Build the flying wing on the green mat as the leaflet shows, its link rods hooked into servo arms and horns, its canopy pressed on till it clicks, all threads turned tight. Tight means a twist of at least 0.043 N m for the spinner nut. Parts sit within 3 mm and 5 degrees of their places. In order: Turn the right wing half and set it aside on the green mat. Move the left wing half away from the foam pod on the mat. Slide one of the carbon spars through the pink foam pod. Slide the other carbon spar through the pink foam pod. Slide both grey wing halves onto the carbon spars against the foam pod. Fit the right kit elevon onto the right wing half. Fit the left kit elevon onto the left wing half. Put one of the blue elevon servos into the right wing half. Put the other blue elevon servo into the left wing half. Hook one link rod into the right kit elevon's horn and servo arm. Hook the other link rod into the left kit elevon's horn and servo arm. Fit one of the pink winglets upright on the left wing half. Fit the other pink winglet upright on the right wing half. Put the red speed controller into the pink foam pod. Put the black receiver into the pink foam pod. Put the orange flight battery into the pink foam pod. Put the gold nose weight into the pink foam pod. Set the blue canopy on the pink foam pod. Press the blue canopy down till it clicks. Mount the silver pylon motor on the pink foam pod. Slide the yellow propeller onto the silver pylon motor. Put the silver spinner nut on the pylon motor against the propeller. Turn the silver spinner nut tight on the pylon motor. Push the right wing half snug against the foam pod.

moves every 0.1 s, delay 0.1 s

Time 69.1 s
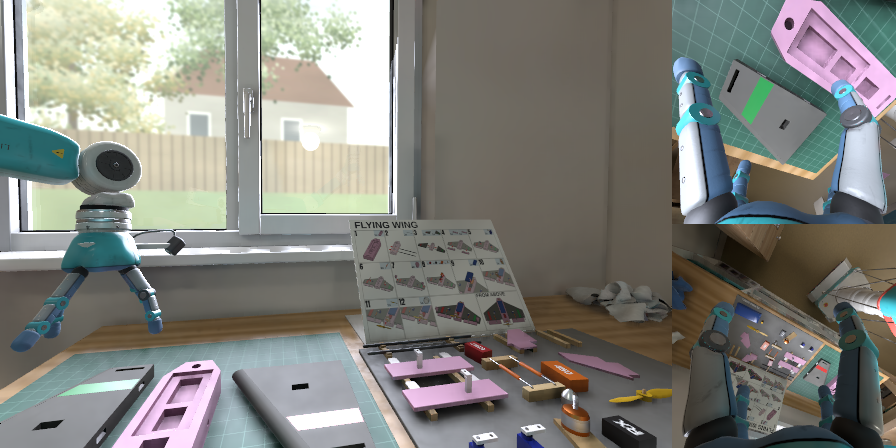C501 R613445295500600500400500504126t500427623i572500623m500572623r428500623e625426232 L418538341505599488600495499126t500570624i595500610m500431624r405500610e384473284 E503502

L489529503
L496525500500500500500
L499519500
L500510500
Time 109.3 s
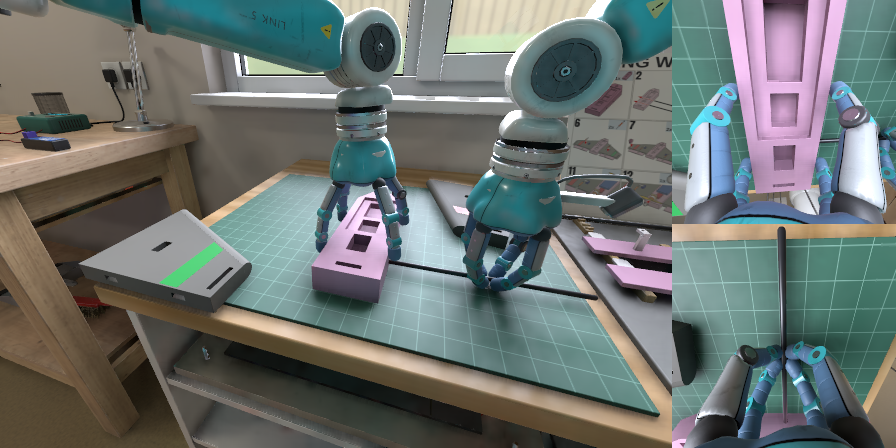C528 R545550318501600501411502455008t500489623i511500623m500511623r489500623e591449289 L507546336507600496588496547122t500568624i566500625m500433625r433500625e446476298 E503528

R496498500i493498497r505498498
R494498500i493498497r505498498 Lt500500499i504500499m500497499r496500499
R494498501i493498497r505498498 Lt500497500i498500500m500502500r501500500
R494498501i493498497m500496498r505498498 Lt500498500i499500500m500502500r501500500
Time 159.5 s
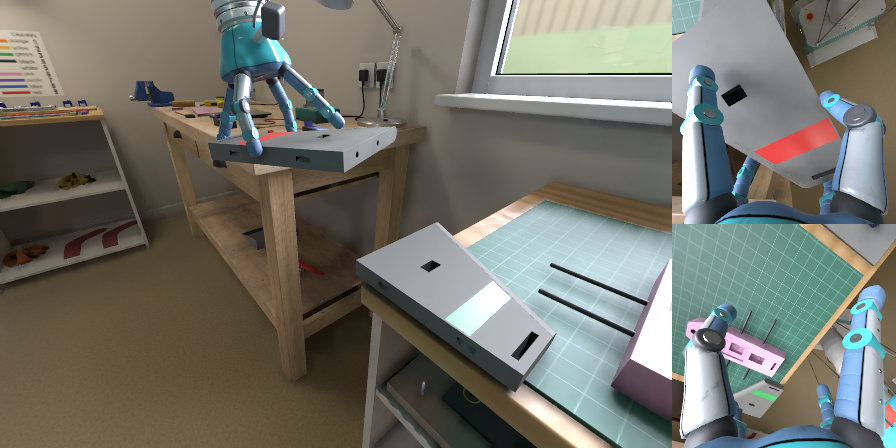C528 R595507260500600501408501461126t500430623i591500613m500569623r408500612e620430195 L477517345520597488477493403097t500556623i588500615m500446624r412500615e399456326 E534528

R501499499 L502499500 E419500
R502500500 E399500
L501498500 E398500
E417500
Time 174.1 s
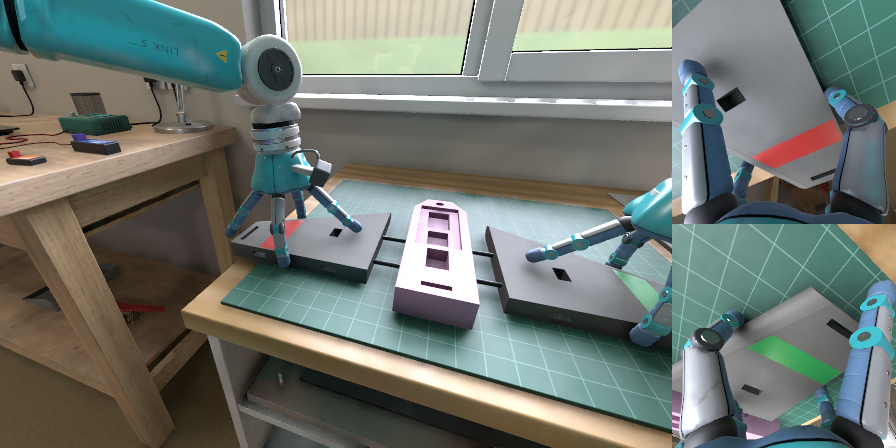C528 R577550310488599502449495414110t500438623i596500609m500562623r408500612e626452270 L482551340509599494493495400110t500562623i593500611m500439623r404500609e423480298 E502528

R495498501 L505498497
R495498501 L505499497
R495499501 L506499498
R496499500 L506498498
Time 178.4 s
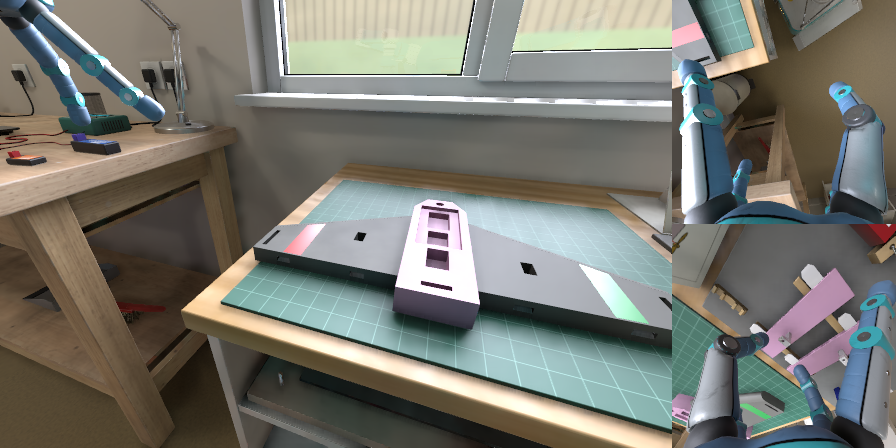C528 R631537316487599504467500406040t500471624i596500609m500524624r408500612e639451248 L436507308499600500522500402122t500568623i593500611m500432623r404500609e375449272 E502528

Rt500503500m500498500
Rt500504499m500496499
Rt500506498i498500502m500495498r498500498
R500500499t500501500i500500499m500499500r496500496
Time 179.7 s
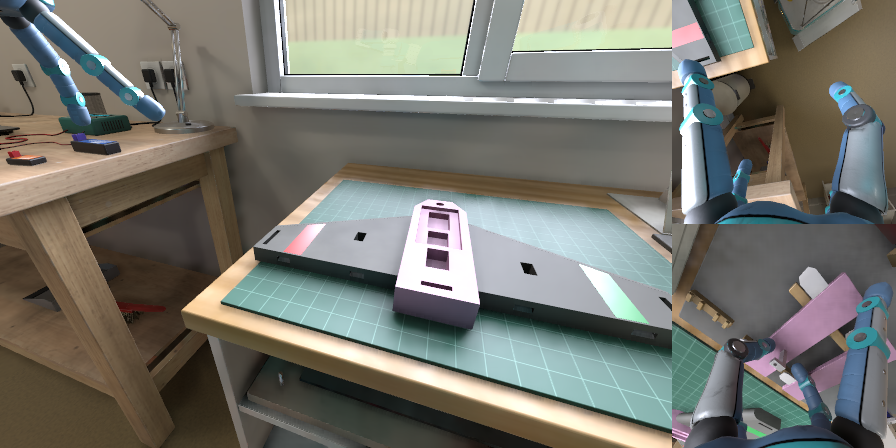C528 R632545316487599504468500405030t500478624i594500610m500521623r409500613e639455251 L436507308499600500522500402122t500568623i593500611m500432623r404500609e375449272 E502528

Rt500506500m500495500
Rt500506500m500494500
Rt500506500m500495500
Rt500506500m500494500
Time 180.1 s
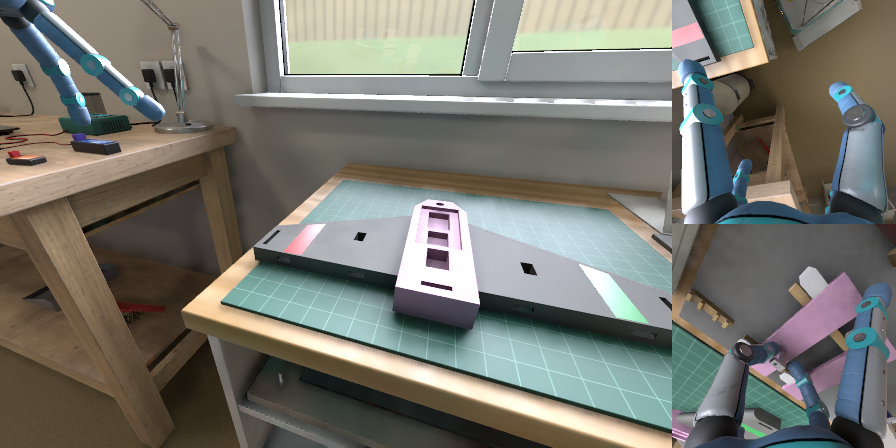C528 R632545316487599504468500405018t500485624i594500611m500516623r404500609e639455251 L436507308499600500522500402122t500568623i593500611m500432623r404500609e375449272 E502528

Rt500506500m500494500
Rt500506500m500494500
Rt500506499m500494499
Rt500502498m500496498
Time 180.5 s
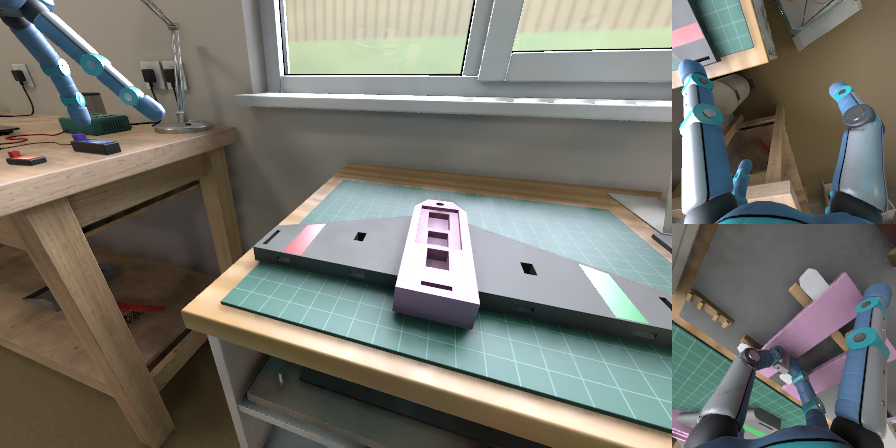C528 R632545316487599504468500405005t500492624i594500611m500510624r404500609e639455251 L436507308499600500522500402122t500568623i593500611m500432623r404500609e375449272 E502528

Rt500503497i500500499m500494496r502500501
Rt500502498i499500501r503500502
Rr503500502
Rm500496498r504500503
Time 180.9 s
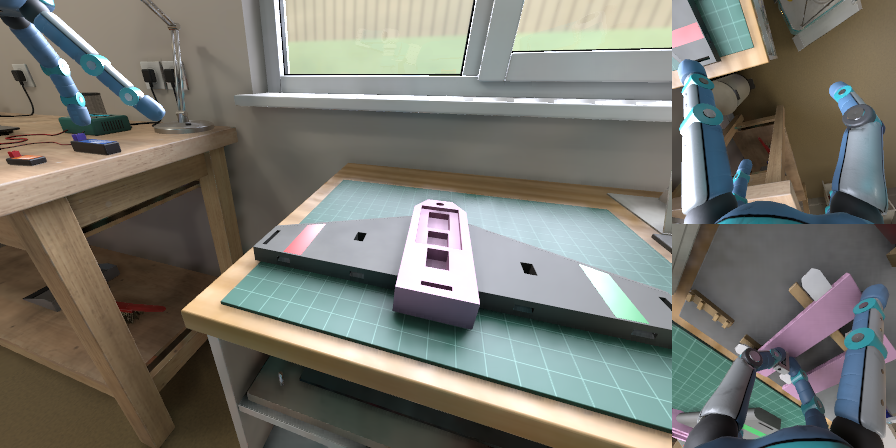C528 R632545316487599504468500405002t500494623i592500612m500509623r406500610e639455251 L436507308499600500522500402122t500568623i593500611m500432623r404500609e375449272 E502528

hold
R499496500i499500500
R499486500r503500502e499492498
R497474499
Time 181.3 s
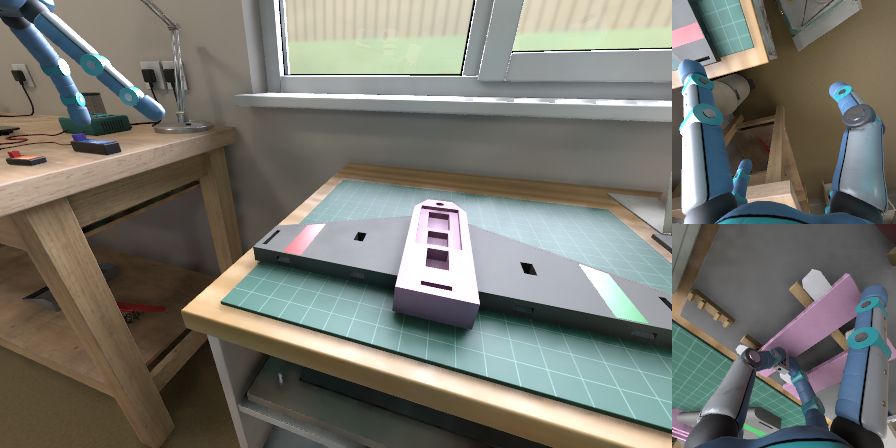C528 R632544316487599504468500405002t500494623i591500613m500509623r410500613e639455251 L436507308499600499522500402122t500568623i593500611m500432623r404500609e375449272 E502528

R484464494499500501500i497500502
R469463489498500501500
R454474486498500501500
R443489483497500501500
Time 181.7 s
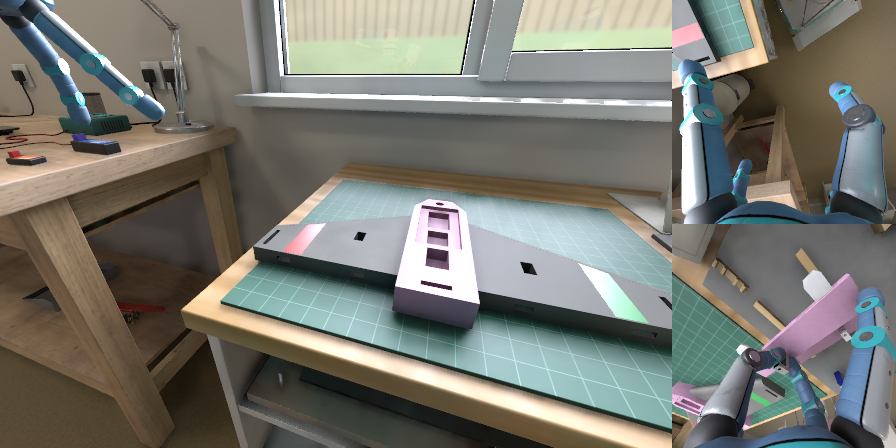C528 R623530313486599503468498405002t500494623i589500614m500509623r412500614e639448246 L436507308499600500522500402122t500568623i593500611m500432623r404500609e375449272 E502528

R438497481497500501500
R437498480497500501500e493492512
R437498480497500501500e490493518
R438499480497500502500e488495522
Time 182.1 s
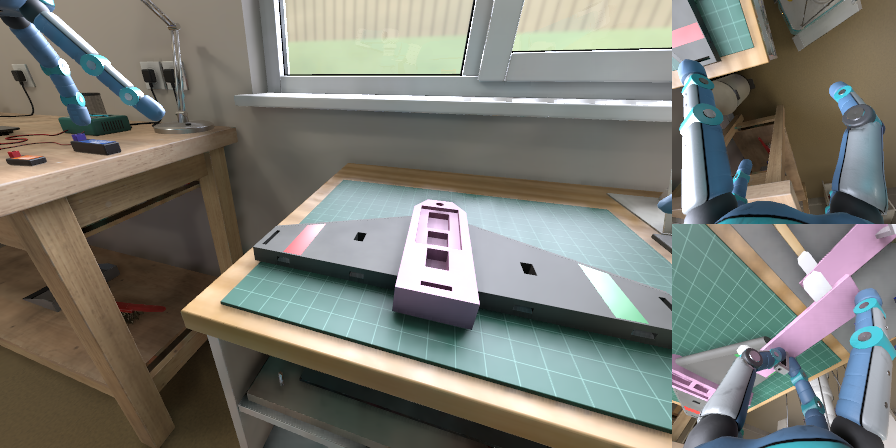C528 R596529305486599498468494406002t500494623i588500614m500509623r412500614e638446248 L436507308499600500522500402122t500568623i593500611m500432623r404500609e375449272 E502528

R438500480497500502500e485495526
R438499481497500502500e480494531
R439500481497500501500e475495535
R444503482497500501500e473497535
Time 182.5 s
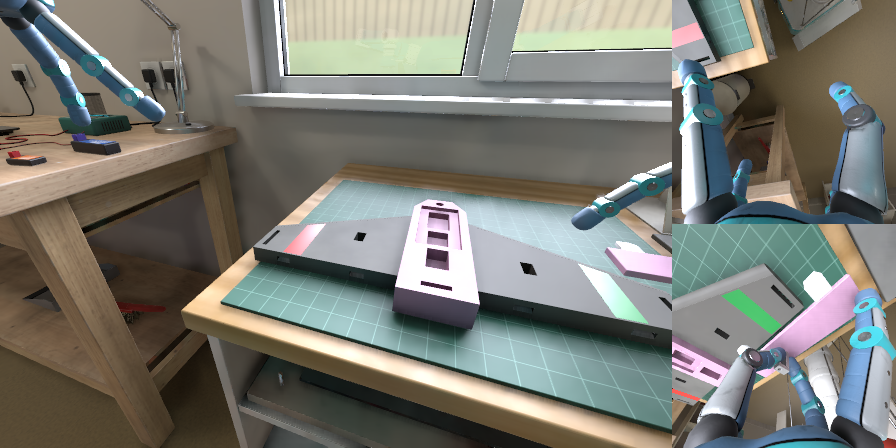C528 R569530296484599494468489406002t500494623i588500614m500509623r412500614e631443259 L436507308499600499522500402122t500568623i593500611m500432623r404500609e375449272 E502528

R456510485
R468517489499500501500
R482524494499500501500
R493529498
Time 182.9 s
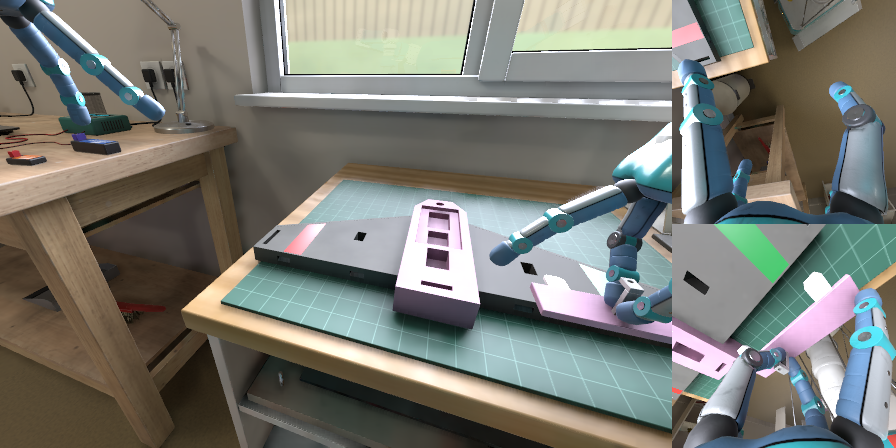C528 R552536290484598491469487406002t500494623i588500614m500509623r412500614e619443273 L436507308499600500522500402122t500568623i593500611m500432623r404500609e375449272 E502528

R498528499
R500522499
R500512499
hold
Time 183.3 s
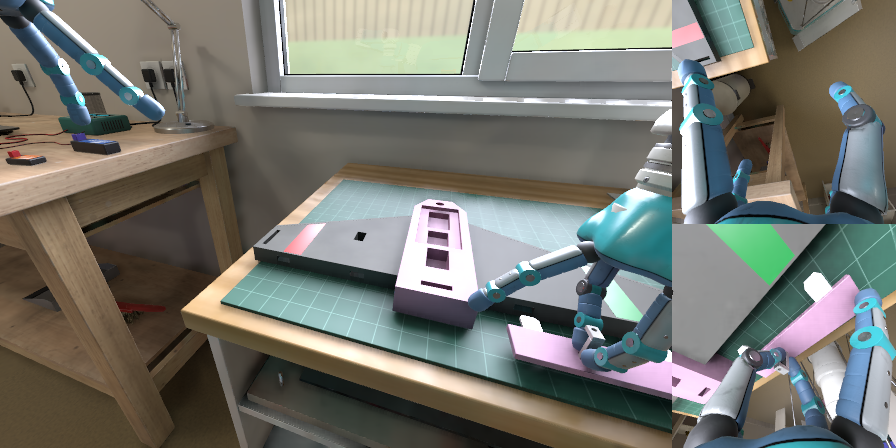C528 R551547290483598491469486406002t500494623i588500614m500509623r412500614e616451278 L436507308499600500522500402122t500568623i593500611m500432623r404500609e375449272 E502528

hold
hold
R502498504501501498500
R504499509501501497500e495496503
R504499510501501498500
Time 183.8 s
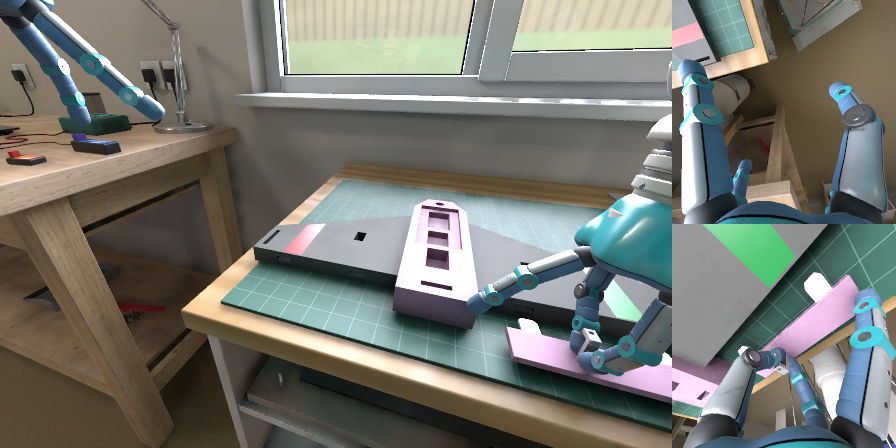C528 R551547291484598492468487406002t500494623i588500614m500509623r412500614e616451279 L436507308499600500522500402122t500568623i593500611m500432623r404500609e375449272 E502528

R503499508
R504499508
R503499508
R503498508
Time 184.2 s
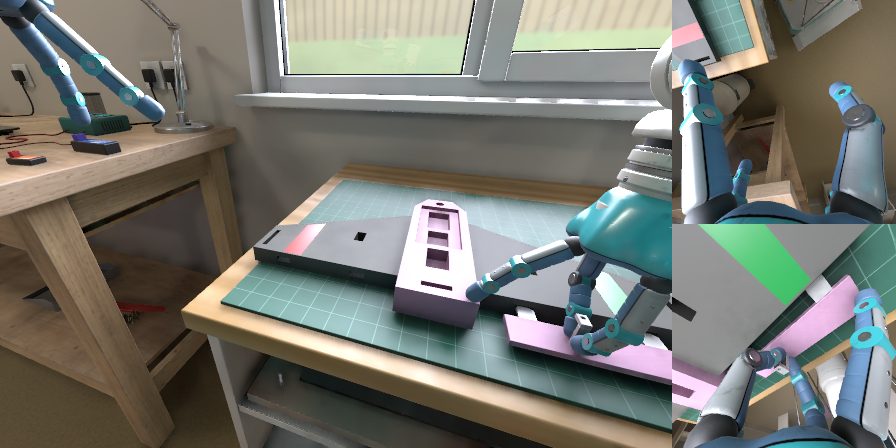C528 R553547295486599493467488406002t500494623i588500614m500509623r412500614e615451279 L436507308499600500522500402122t500568623i593500611m500432623r404500609e375449272 E502528

R503498507
R502499504
hold
hold
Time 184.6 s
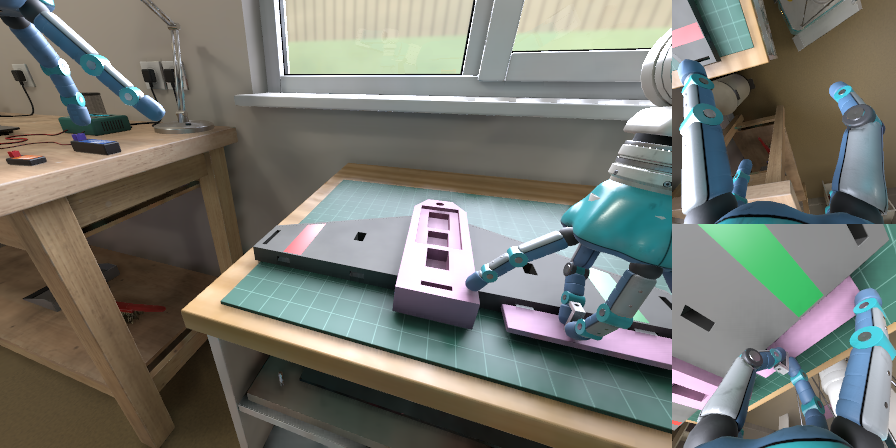C528 R554547298486599493467488406002t500494623i588500614m500509623r412500614e615451279 L436507308499600499522500402122t500568623i593500611m500432623r404500609e375449272 E502528

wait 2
Rt500501499
Rt500501500m500499500
Rt500499500m500501500
Rt500498500m500502500
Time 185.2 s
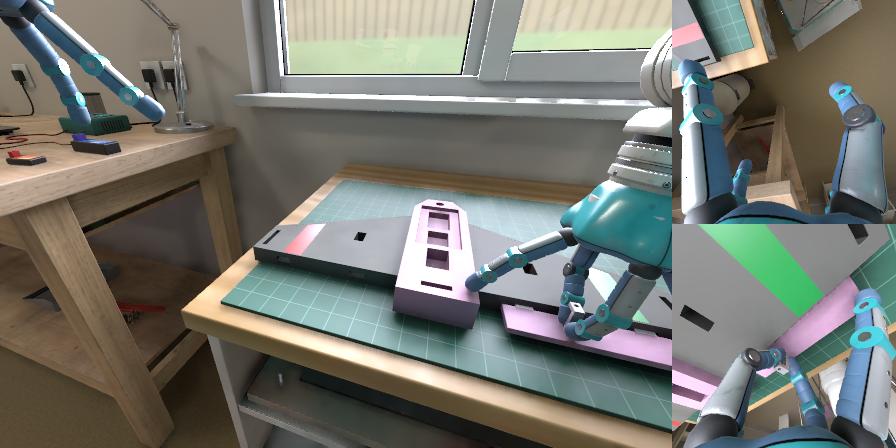C528 R554547298486599493467488406002t500493623i588500614m500509623r412500614e615451279 L436507308499600500522500402122t500568623i593500611m500432623r404500609e375449272 E502528

Rt500496500m500504500
Rt500496500m500504500
Rt500496500i503500498m500503500r497500498
Rt500497500i505500496r495500497
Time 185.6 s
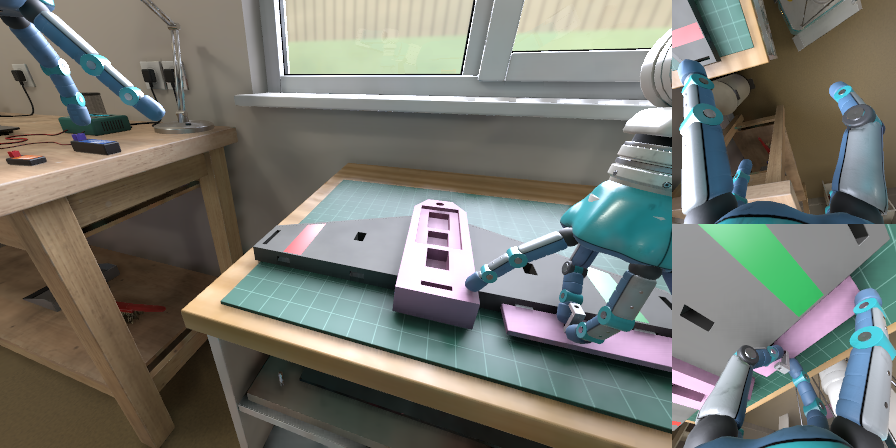C528 R554547298486599493467488406010t500489623i588500614m500513623r412500614e615451279 L436507308499600500522500402122t500568623i593500611m500432623r404500609e375449272 E502528

Ri506500496r495500496
R504498498t500498500r496500497
R507497497
R508497497i501500499
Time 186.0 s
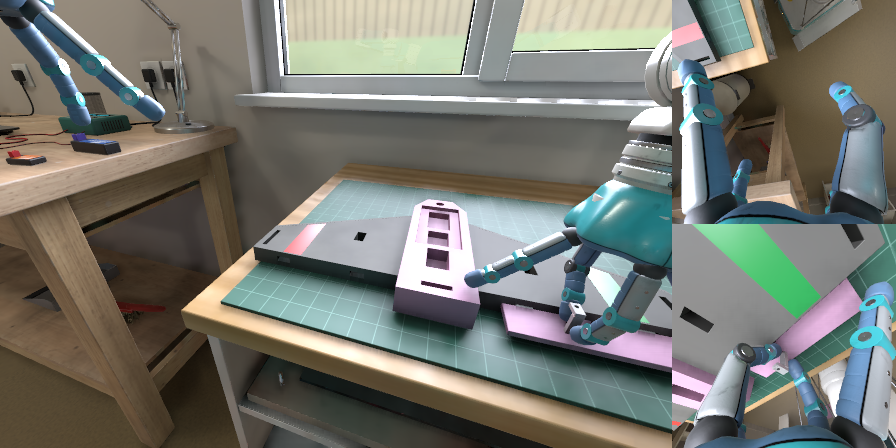C528 R555547298486599493467488406013t500487623i595500610m500514623r407500611e616451279 L436507308499600499522500402122t500568623i593500611m500432623r404500609e375449272 E502528

R507495497r497500497
R504487498i501500499
R503477499500500499500t500495500i502500498m500505500r497500497
R511468499501499498500t500492500i503500497m500508500
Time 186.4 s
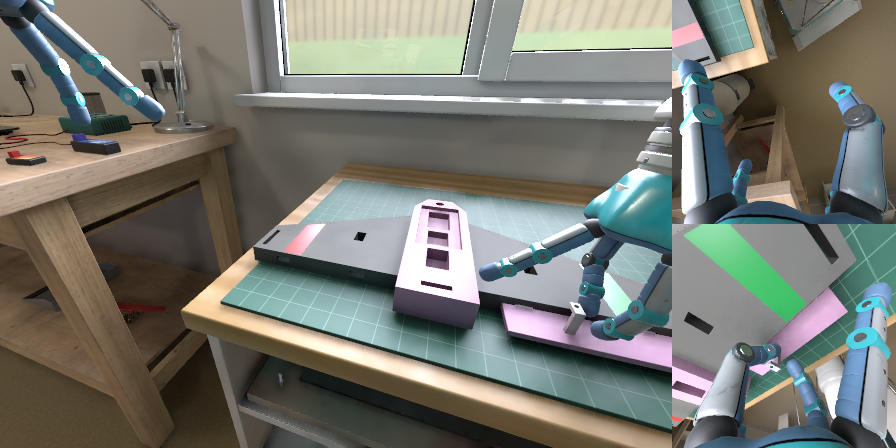C528 R557543297486599493467488406014t500486623i594500611m500514623r406500611e618449276 L436507308499600499522500402122t500568623i593500611m500432623r404500609e375449272 E502528

R524465499501499498500
R540476498500500496500e522486469
R552490498500500495500i503500497e524494467
R558497499500499494500e524499466
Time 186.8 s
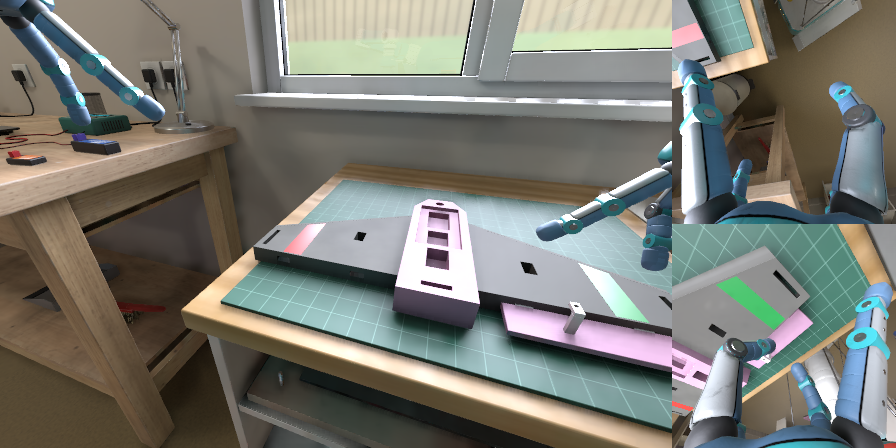C528 R570532297491599493467491406029t500478623i594500610m500521623r406500611e625442266 L436507308499600499522500402122t500568623i593500611m500432623r404500609e375449272 E502528

R560499498500499494500e522501466
R559499498501500494500e519502467
R558499498501500494500
R558499498501499494500
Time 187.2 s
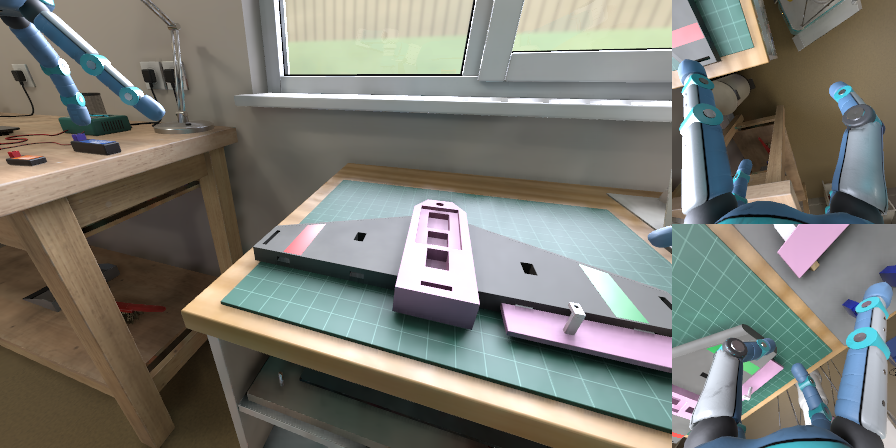C528 R596532297499600494467494406030t500478623i594500610m500521623r406500611e635443251 L436507308499600500522500402122t500568623i593500611m500432623r404500609e375449272 E502528

R559499498501499494500
R558499498500500494500
R556499498500500494500
R547503499501500494500
